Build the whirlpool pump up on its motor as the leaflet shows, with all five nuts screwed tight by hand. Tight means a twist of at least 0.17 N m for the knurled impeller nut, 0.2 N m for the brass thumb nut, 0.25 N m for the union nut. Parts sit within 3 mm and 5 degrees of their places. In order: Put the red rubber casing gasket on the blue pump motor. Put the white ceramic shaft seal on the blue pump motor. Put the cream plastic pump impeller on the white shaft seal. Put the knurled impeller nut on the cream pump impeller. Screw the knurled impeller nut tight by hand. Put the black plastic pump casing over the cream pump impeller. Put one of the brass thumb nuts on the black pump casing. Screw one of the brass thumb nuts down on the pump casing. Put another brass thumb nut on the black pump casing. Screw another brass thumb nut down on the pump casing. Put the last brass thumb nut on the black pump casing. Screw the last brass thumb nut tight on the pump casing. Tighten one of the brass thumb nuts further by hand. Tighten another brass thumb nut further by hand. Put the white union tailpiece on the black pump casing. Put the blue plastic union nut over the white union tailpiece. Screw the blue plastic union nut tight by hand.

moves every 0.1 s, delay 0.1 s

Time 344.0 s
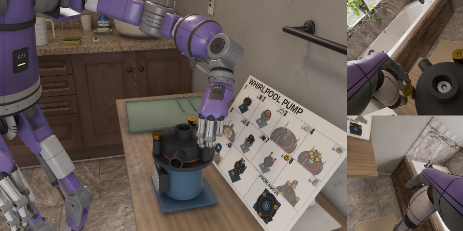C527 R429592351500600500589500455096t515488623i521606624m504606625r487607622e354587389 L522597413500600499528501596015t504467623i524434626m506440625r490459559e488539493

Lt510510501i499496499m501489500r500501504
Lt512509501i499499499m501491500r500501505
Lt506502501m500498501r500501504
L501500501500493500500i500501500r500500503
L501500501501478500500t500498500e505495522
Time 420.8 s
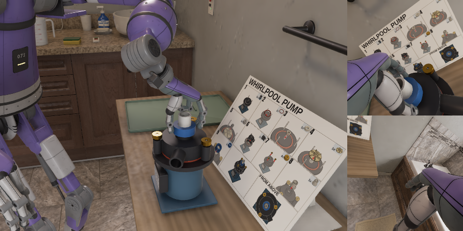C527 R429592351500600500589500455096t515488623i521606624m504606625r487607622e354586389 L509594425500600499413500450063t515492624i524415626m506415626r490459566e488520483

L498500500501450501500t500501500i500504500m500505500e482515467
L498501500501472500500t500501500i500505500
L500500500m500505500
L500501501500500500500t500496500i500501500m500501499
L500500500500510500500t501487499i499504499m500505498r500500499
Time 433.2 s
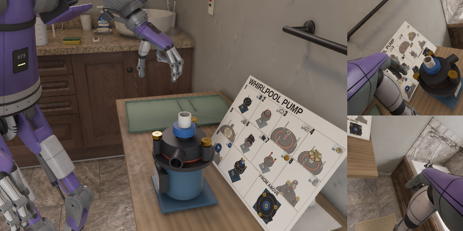C527 R429592351500600500589500455096t515488623i521606624m504606625r487607622e354587389 L490568451500600500404500527080t515501625i524406626m506406625r490459566e487495526

done
